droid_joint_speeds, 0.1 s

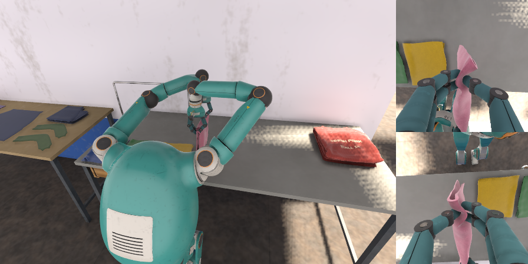R joints 150 70 -91 123 129 -86 -10, 342 -113 1089, 0 1 -100, 0 100 1, 0, tips 0 -11 144, 12 7 146, -12 7 146. L joints 134 18 -71 52 -75 104 -24, 506 -111 1088, 0 0 -100, 0 -100 0, 1, tips 0 9 143, 12 -10 146, -12 -10 146. Torso joints 414. Base. Camera -528 -373 1683, 80 24 -55, 25 -97 -6

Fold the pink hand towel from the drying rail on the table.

[0.00, -0.01, 0.00, -0.01, 0.00, 0.00, 0.00, 1.00, 0.000, 0.000, 0.000, 0.000, 0.000, 0.000, 0.000, 0.000, 0.000, 0.00, 0.01, 0.00, 0.01, 0.00, 0.00, 0.00, 1.00, 0.000, 0.000, 0.000, 0.000, 0.000, 0.000, 0.000, 0.000, 0.000, 0.000, 0.000, -0.169, -0.01]
